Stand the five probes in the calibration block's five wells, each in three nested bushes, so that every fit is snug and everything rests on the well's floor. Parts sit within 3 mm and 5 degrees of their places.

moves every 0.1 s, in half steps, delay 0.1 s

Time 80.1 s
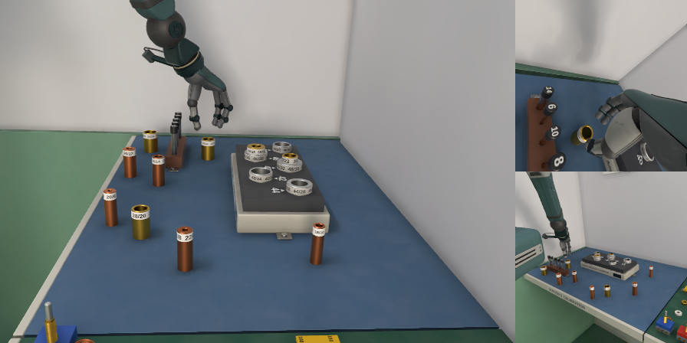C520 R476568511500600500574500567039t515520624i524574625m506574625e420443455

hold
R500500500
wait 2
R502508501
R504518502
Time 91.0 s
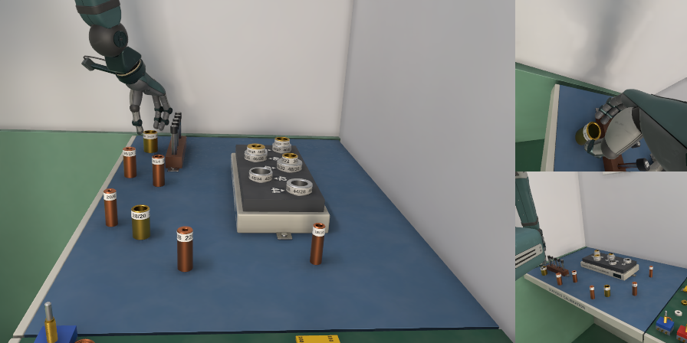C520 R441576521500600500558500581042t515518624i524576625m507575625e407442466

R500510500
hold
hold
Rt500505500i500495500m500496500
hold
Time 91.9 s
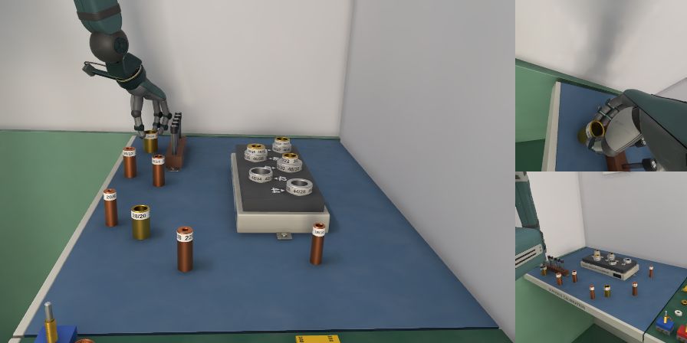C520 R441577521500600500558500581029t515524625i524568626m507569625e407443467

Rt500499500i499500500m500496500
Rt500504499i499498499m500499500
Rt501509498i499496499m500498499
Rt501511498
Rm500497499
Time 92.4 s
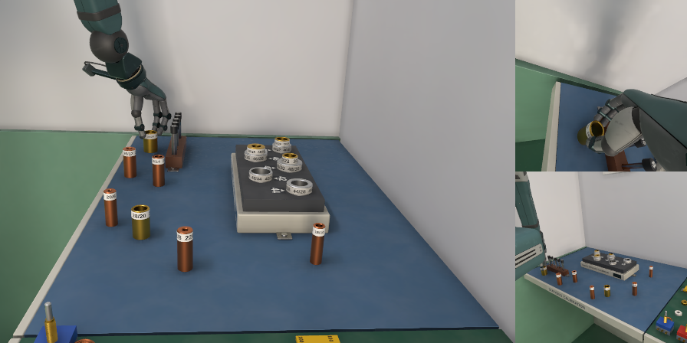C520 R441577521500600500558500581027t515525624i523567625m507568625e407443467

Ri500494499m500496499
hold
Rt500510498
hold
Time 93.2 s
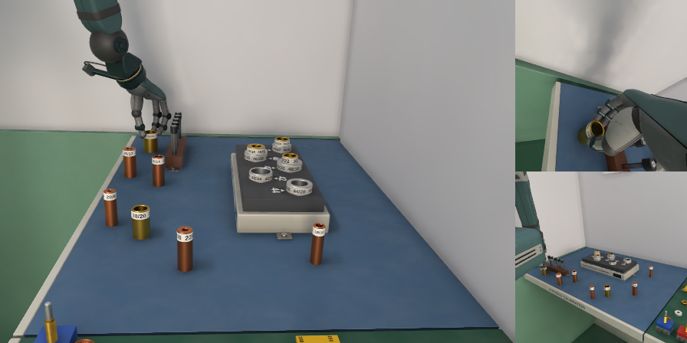C520 R441576521500600500558500581027t515526624i524567626m507568625e407442466

R505434496500502500500
R510424489
R514422482500504500500
R526426468500508500500
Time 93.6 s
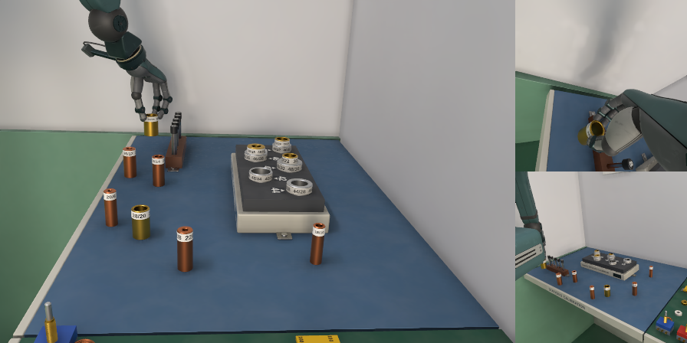C520 R442562519500600500559500581026t515526624i524567626m506568625e405429461

R538434454500512500500
R552456439500516500500
R564478425499520502500
R573496418499522502500
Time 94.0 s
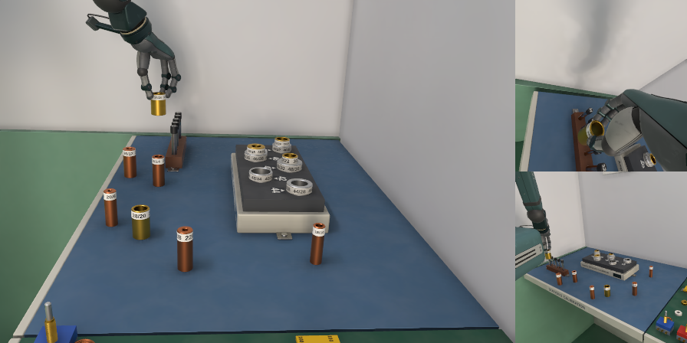C520 R451551509500600501567499575026t515526624i524567626m506568625e407421452

R574502415500522500500
R575504413500522500500
R576504411498522499500
R576506411498522499500
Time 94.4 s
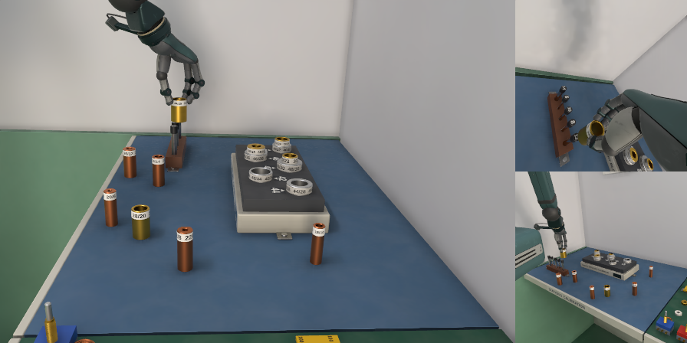C520 R466551492500600500578500563026t515526624i524567626m506568625e415421444

R575506413500522500500
R574506412500522500500
R574506412500522500500
R575504410500522500500
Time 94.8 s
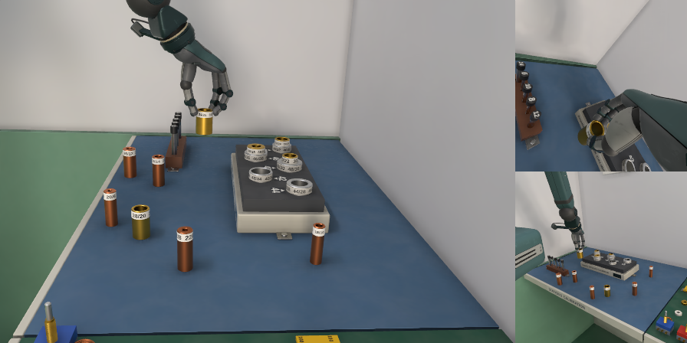C520 R481553475500600500587500549026t515526624i524567626m506568625e423423435

R575504410501522498500
R573504414499520497500
R569504417498518499500t502510498i498494498
R561502428500516500500
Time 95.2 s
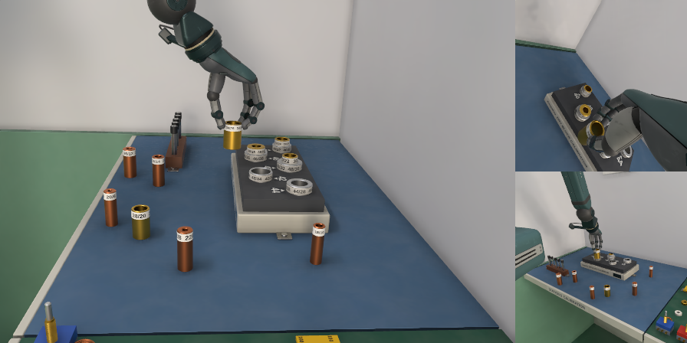C520 R497554458500600500593500536026t515526624i524567626m506568625e429427426

R549504442500514500500
R533502459
R521500473498504499500
hold
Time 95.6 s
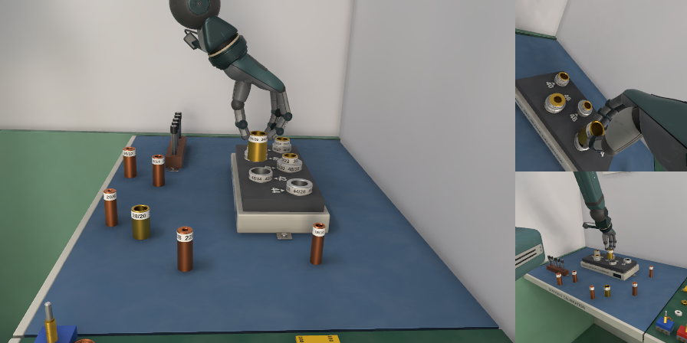C520 R506555447500600500596500528026t516526624i523567625m506567625e432429421

R503498495
hold
hold
Rt500511498m501496499
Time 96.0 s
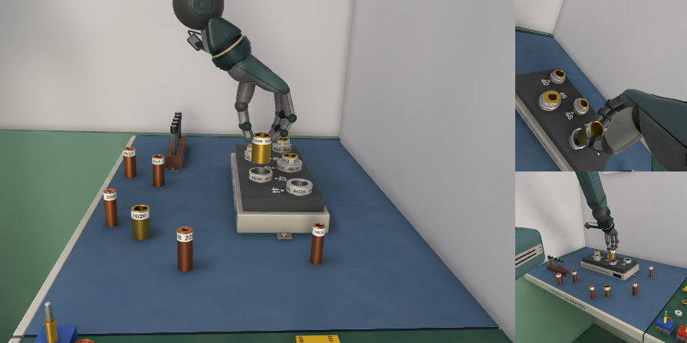C520 R506555446500600500596500528026t516526624i523567625m506567625e432429421

hold
hold
R500510500
R502520501
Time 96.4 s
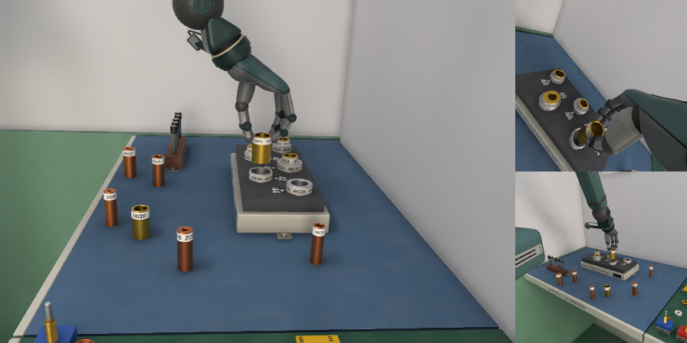C520 R506555446500600500596500528027t515526625i523567625m507568625e432430421

R502522501
R499518502
R497514501
R500512500
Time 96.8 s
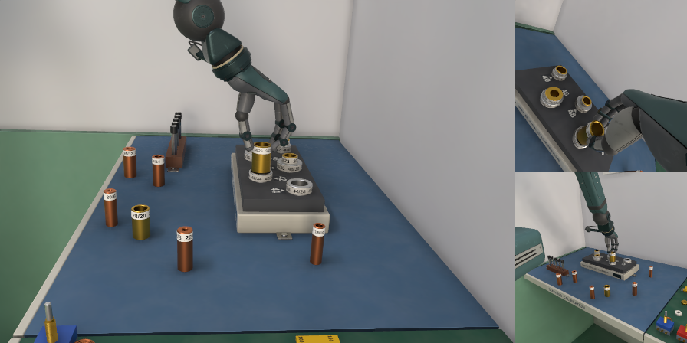C520 R506560446500600500596500528027t515526625i523567625m507568625e434433422

hold
hold
hold
hold
R500506500
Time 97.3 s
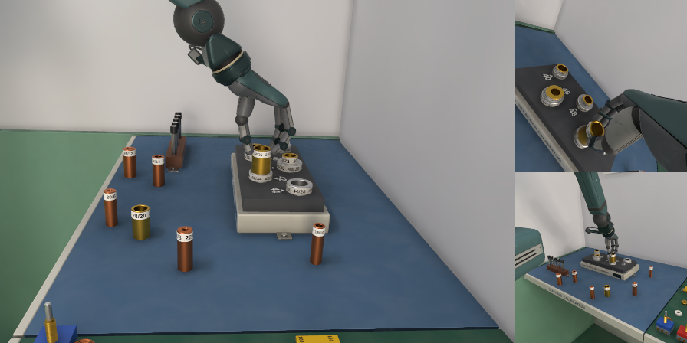C520 R507561446500600500596500528027t515526625i523567625m507568625e434434422

R500516500
R500526500
R500532500
R498528499
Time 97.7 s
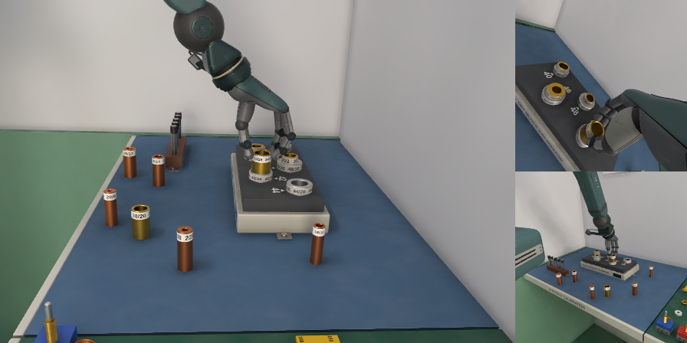C520 R507565446500600500596500528027t515526625i523567625m507568625e436438422

R501518498t500508498i500496499m500497499
R501508498t500503500i500499500m500499500
R500502500t500499500i500501500m500501500
Rt500497500i499503500m500503500
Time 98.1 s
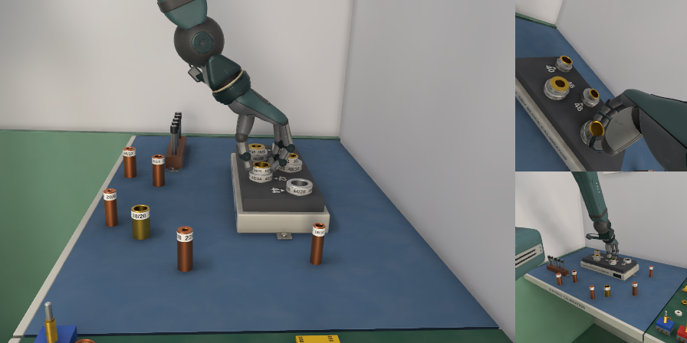C520 R507568446500600500596500528028t515525625i524568625m507568625e437440422

Rt500495500i500505500m500505500
Ri500504500
Rm500502500
Rt500499500
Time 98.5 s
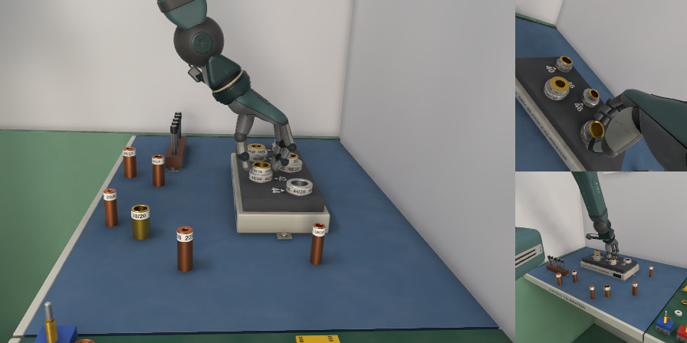C520 R507568446500600500596500528038t515520625i523573625m507573625e437440422

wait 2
R498490499t500501500
R495480497
R479472484500502500500
R459472471500504500500
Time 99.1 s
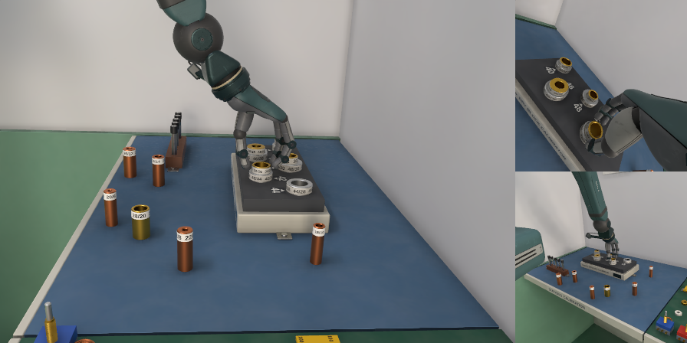C520 R506566446500600500596500527037t515521625i523573625m507573625e435436422

R439482457500506500500
R426496447500506500500
R419508444500508500500
R415512442500508500500
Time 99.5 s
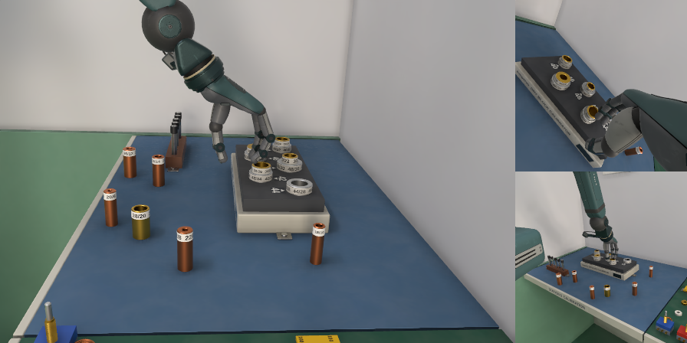C520 R493563436501600500597499523037t515521625i523573625m507573625e432428417

R414514441499510502500
R415512439499510502500
R418512441499510502500
R422514443499510502500
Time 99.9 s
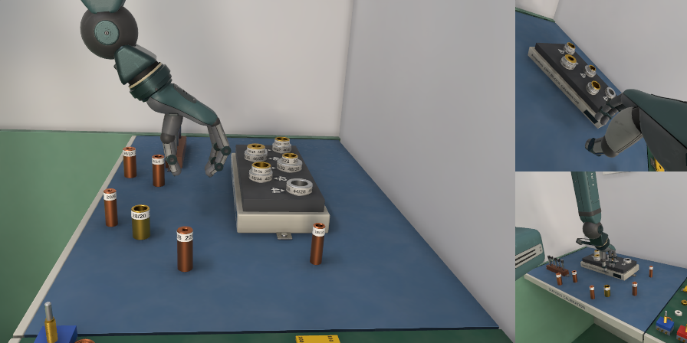C520 R475565424501600500599499517037t515521625i523573625m507573625e432426412

R433512451500510500500
R448508461500510500500
R465506472
R477504483499504502500
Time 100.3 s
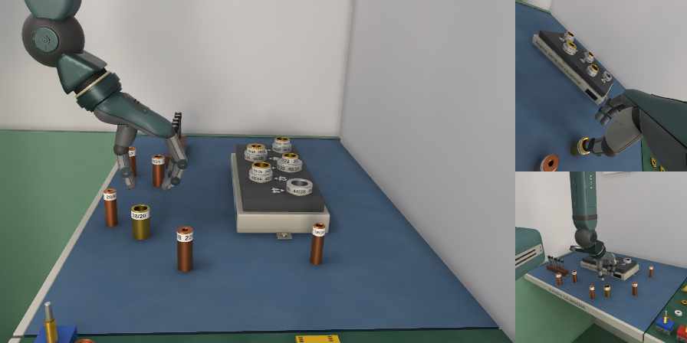C520 R462567415501600500600499510037t515521625i523573625m507573625e433427408

R490502493
R497500496
hold
hold
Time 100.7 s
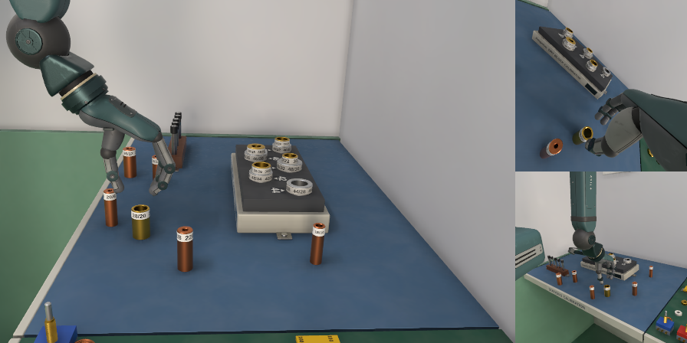C520 R460568413500600500600500509037t515521625i523573625m507573625e433427407

hold
R503510499
R504520500
R504532500
R504540502
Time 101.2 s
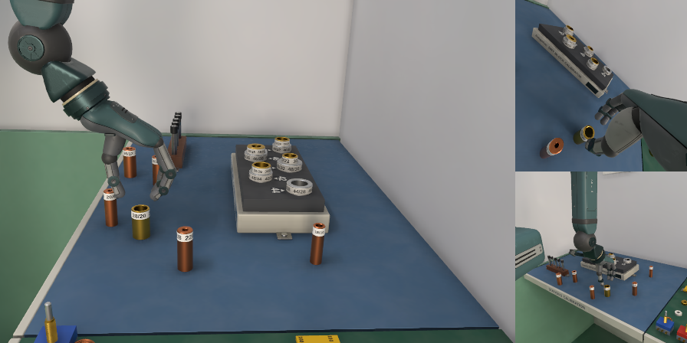C520 R461571413500600500600500509037t515521625i523573625m507573625e435431407

R502536501
R500524500
R500510500
hold
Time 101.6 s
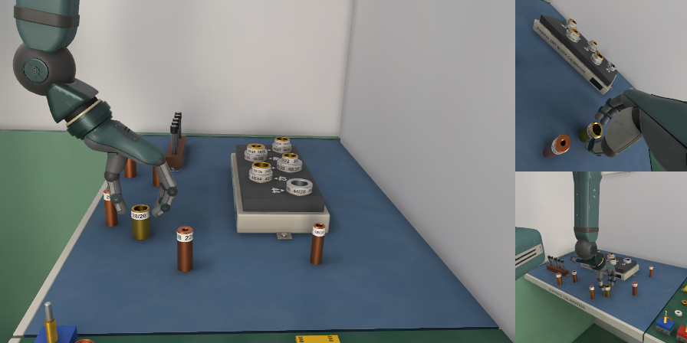C520 R461577413500600500600500509037t515521625i523573625m507573625e438436407

R500500500
Rt500506500i500495500m500495500
hold
Rt500506500i500495500m500495500
Rt500506500i500495500m500495500
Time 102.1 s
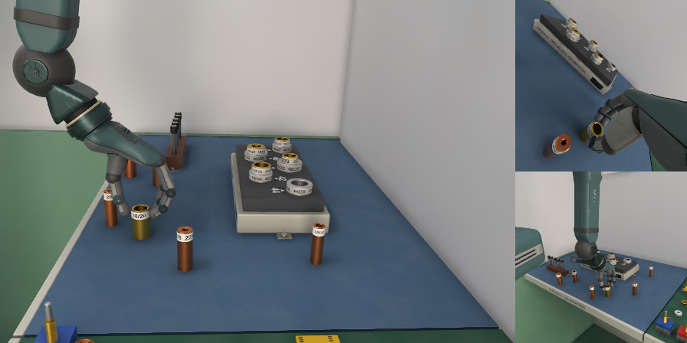C520 R461577413500600500600500509027t515526625i523568625m507568625e438436407

Rt500506500i500495500m500495500
Rt500501500i500494500m500495500
Rt501504498i500498499m500499499
Rt501508497i500497498m499498498
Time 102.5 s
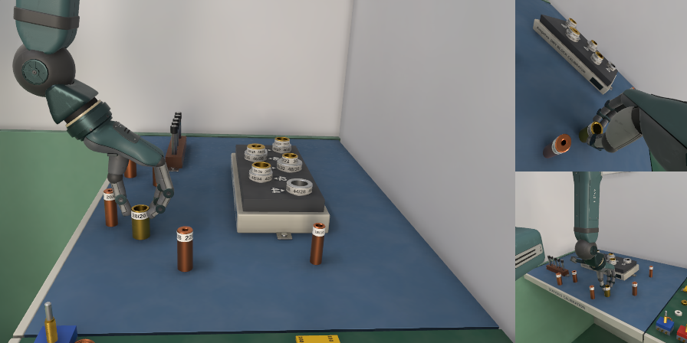C520 R461577413500600500600500509022t515527625i524564626m507565626e438436407

Rt501514496i499497498m499497498
Rt501512497i499495499m500495498
hold
Rt501510498
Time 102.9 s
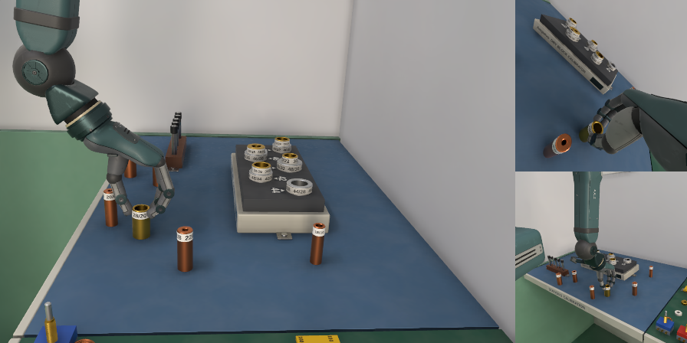C520 R461577413500600500600500509020t515530624i524566625m507565625e438436407

hold
hold
hold
R506490501
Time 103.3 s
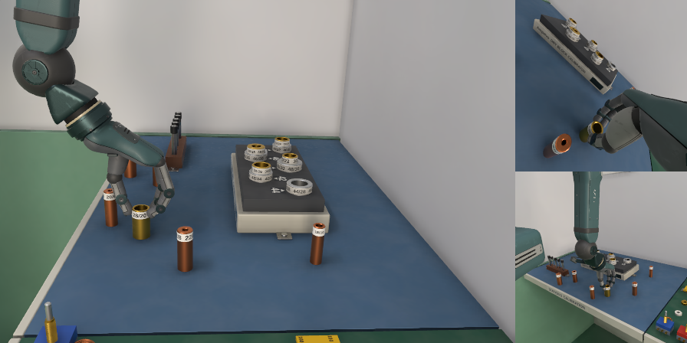C520 R461577413500600500600500509021t515530624i524565626m507565625e438436407

R514480503
R531470510500498500500
R551464518500496500500
R571460524500496500500
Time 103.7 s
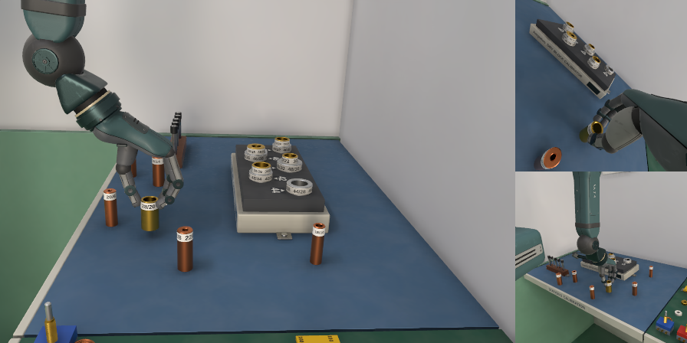C520 R467572415500600500600500510021t515530624i524565626m507565625e435431408

R584458526500496500500
R591458530500496500500
R592458531500496500500
R594458532500496500500
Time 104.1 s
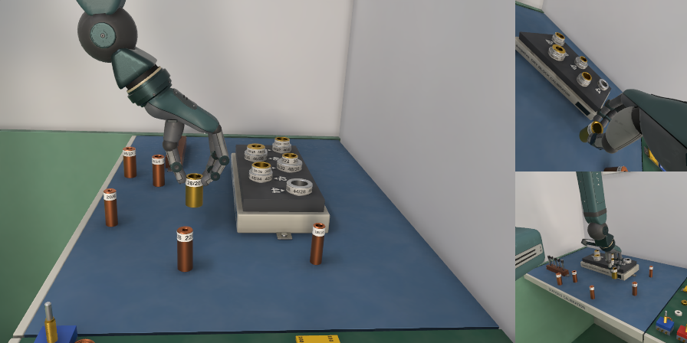C520 R485563421500600500599500513021t515530624i524565626m507565625e432426410

R595460530501496498500
R593460529501496498500
R592460531501496498500
R592464531
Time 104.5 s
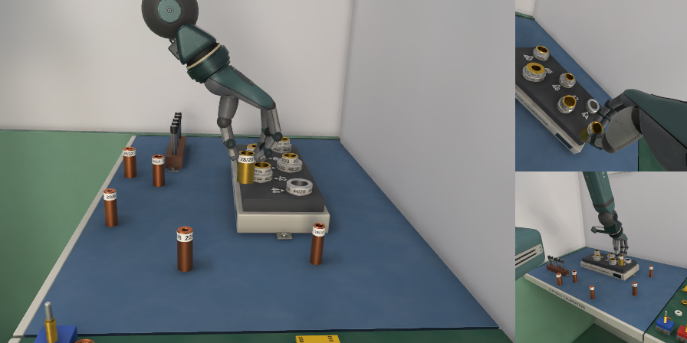C520 R505555428500600500599500516021t515530624i524565626m507565625e432427412

R589472529500496500500
R574490523
R556506518
R533516511
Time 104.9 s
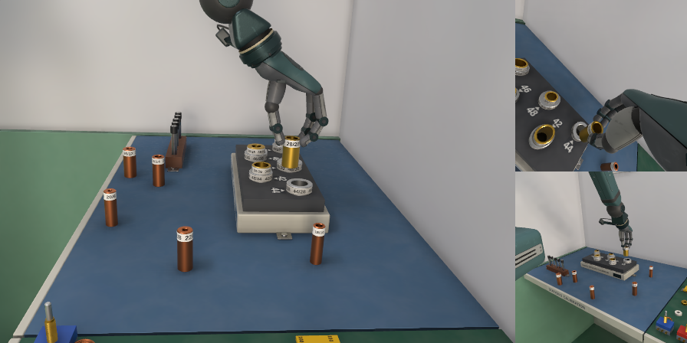C520 R521552433499600500598501517021t515530624i524565626m507565625e436433414

R515518506
hold
R500504500
hold
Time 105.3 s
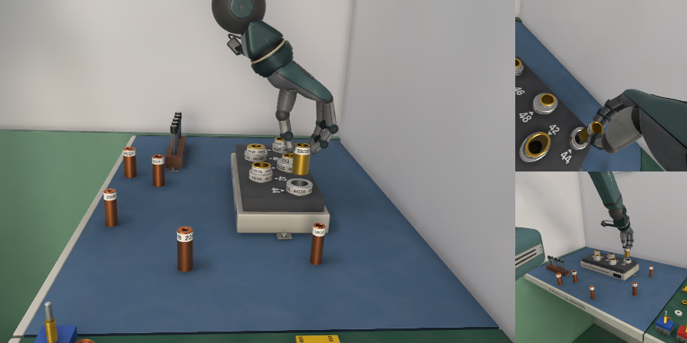C520 R523555434500600500598500517021t515530624i524565626m507565625e437436414

hold
hold
R500508500
R500518500
R500522500
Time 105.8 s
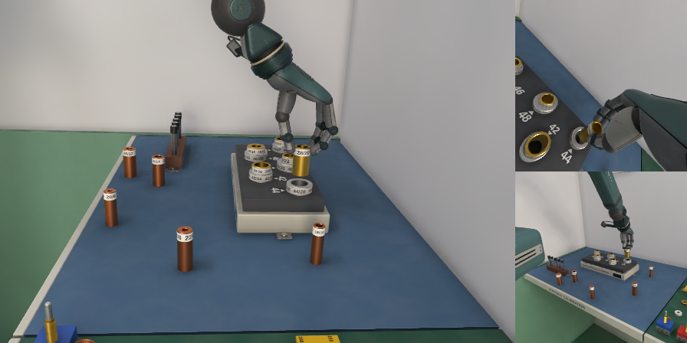C520 R523557434500600500598500517021t515530624i524565626m507565625e438438414

R500520500
R500516500
R500510500
R500506500
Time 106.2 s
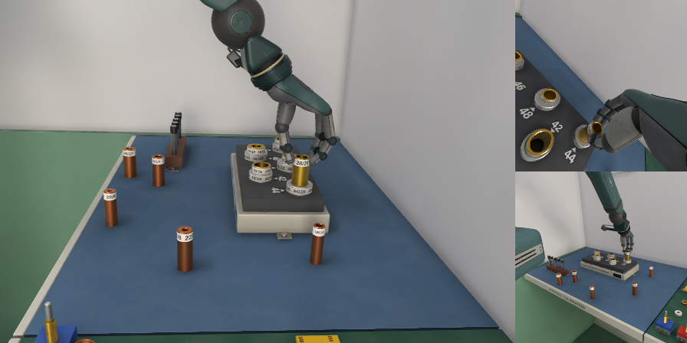C520 R523560434500600500598500517021t515530624i524565626m507565625e439441415

hold
hold
hold
R501506498
R499516497
